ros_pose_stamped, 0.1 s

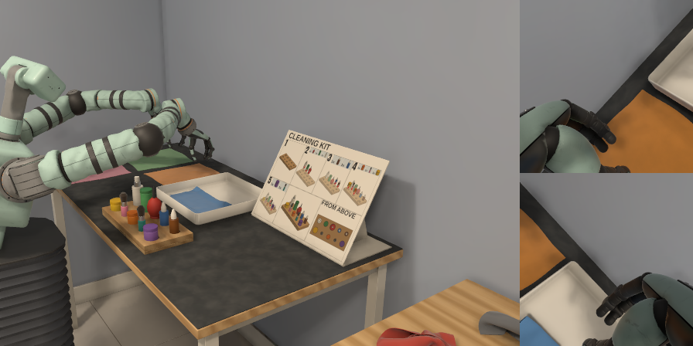R 696 -89 947, 0 0 -100, 100 1 0, 26, tips 13 20 104, 18 58 105, 4 59 105. L 696 107 947, 0 0 -100, -100 -1 0, 27, tips 13 -20 104, 18 -59 105, 3 -59 105. Base. Camera -103 -1613 1461, 54 78 -32, 82 -57 0
right_pose: {position: {x: 0.6963, y: -0.0891, z: 0.9469}, orientation: {x: 0.705, y: 0.709, z: 0.001, w: 0.001}}
right_gripper: {position: 0.0261}
right_thumb: {thumb_x: 0.0129, thumb_y: 0.0200, thumb_z: 0.1040}
right_index: {index_x: 0.0179, index_y: 0.0585, index_z: 0.1053}
right_middle: {middle_x: 0.0037, middle_y: 0.0589, middle_z: 0.1049}
left_pose: {position: {x: 0.6957, y: 0.1075, z: 0.9475}, orientation: {x: 0.711, y: -0.703, z: -0.001, w: 0.002}}
left_gripper: {position: 0.0265}
left_thumb: {thumb_x: 0.0126, thumb_y: -0.0198, thumb_z: 0.1042}
left_index: {index_x: 0.0176, index_y: -0.0588, index_z: 0.1051}
left_middle: {middle_x: 0.0034, middle_y: -0.0591, middle_z: 0.1049}
base: {forward: 0.0000, left: 0.0000, turn_left: 0.000}

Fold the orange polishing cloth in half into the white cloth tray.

right_pose: {position: {x: 0.6966, y: -0.0879, z: 0.9469}, orientation: {x: 0.705, y: 0.709, z: 0.001, w: 0.001}}
right_gripper: {position: 0.0260}
right_thumb: {thumb_x: 0.0128, thumb_y: 0.0201, thumb_z: 0.1040}
right_index: {index_x: 0.0179, index_y: 0.0592, index_z: 0.1052}
right_middle: {middle_x: 0.0040, middle_y: 0.0597, middle_z: 0.1053}
left_pose: {position: {x: 0.6960, y: 0.1088, z: 0.9471}, orientation: {x: 0.711, y: -0.703, z: -0.002, w: 0.002}}
left_gripper: {position: 0.0264}
left_thumb: {thumb_x: 0.0129, thumb_y: -0.0191, thumb_z: 0.1042}
left_middle: {middle_x: 0.0039, middle_y: -0.0597, middle_z: 0.1052}
base: {forward: 0.0046, left: 0.0546, turn_left: -0.001}
